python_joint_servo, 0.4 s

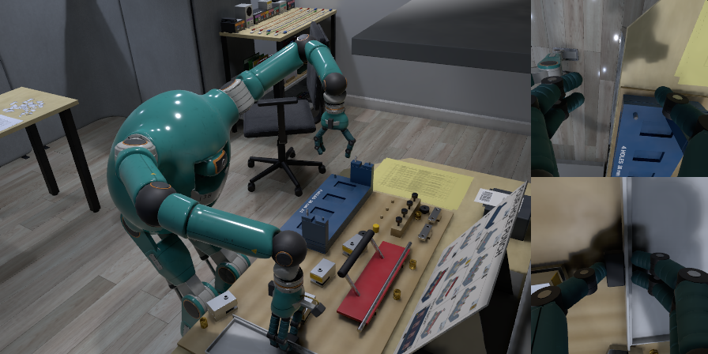R joints 117 64 -98 57 105 -81 106, 648 -379 28, -1 -8 -100, 0 -100 8, 23, tips 0 -21 145, 12 19 146, -12 19 146. L joints 140 97 -107 122 -73 81 54, 425 304 99, 0 -1 -100, 100 7 0, 75, tips 0 46 145, 12 -46 146, -12 -46 146. Torso joints 374. Base. Camera 1032 -951 852, -50 70 -52, 84 54 -7
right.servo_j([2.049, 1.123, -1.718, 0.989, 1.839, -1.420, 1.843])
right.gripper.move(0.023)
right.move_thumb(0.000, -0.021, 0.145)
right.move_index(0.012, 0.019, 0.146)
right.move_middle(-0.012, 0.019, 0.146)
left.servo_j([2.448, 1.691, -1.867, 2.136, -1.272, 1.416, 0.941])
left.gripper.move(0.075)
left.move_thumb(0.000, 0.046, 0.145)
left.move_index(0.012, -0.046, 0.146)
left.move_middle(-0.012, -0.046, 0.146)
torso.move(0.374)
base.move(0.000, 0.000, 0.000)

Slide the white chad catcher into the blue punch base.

right.servo_j([2.103, 1.139, -1.697, 0.996, 1.833, -1.492, 1.838])
right.gripper.move(0.007)
right.move_thumb(0.000, 0.011, 0.129)
right.move_index(0.012, -0.005, 0.136)
right.move_middle(-0.012, -0.005, 0.136)
left.servo_j([2.448, 1.692, -1.867, 2.137, -1.272, 1.416, 0.941])
